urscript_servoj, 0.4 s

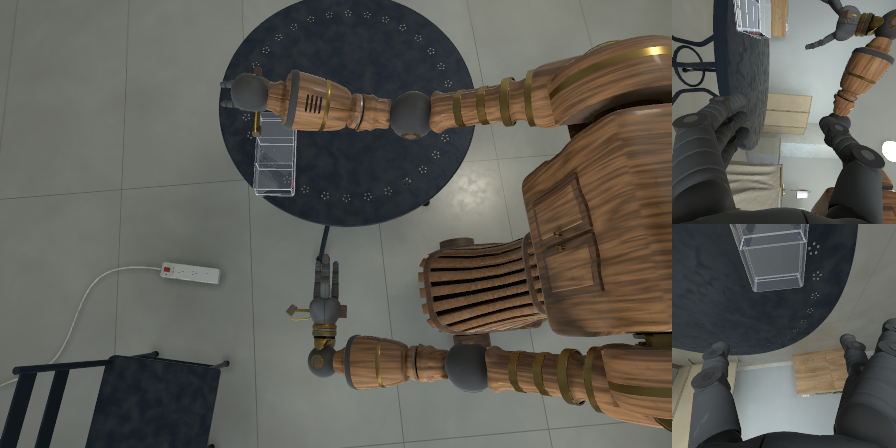R joints 49 13 55 -22 -100 -8, 688 -480 946, -1 -50 -87, 100 -9 4, 126, tips 0 -76 145, 23 103 129, 0 74 147, -23 103 129. L joints 33 -5 33 85 -92 66, 568 -49 848, -11 -99 0, 0 0 100, 84, tips 0 52 145, 23 -50 147, 0 -50 147, -23 -50 147. Torso joints 782. Camera 554 118 1919, -2 -24 -97, -100 8 0
servoj([0.8624, 0.2206, 0.9611, -0.3799, -1.7457, -0.1475]) # right
rq_move(0) # right
set_thumb([0.000, -0.076, 0.145]) # right
set_index([0.023, 0.103, 0.129]) # right
set_middle([0.000, 0.074, 0.147]) # right
set_ring([-0.023, 0.103, 0.129]) # right
servoj([0.5818, -0.0810, 0.5780, 1.4851, -1.6029, 1.1603]) # left
rq_move(86) # left
set_thumb([0.000, 0.052, 0.145]) # left
set_index([0.023, -0.050, 0.147]) # left
set_middle([0.000, -0.050, 0.147]) # left
set_ring([-0.023, -0.050, 0.147]) # left
set_torso([0.782])

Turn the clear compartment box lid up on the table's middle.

servoj([0.8671, 0.2218, 0.9715, -0.3804, -1.7594, -0.1547]) # right
set_thumb([0.000, -0.075, 0.145]) # right
set_index([0.023, 0.102, 0.129]) # right
set_ring([-0.023, 0.102, 0.129]) # right
servoj([0.5649, -0.0817, 0.6267, 1.4835, -1.6051, 1.1918]) # left
rq_move(85) # left
set_torso([0.736])
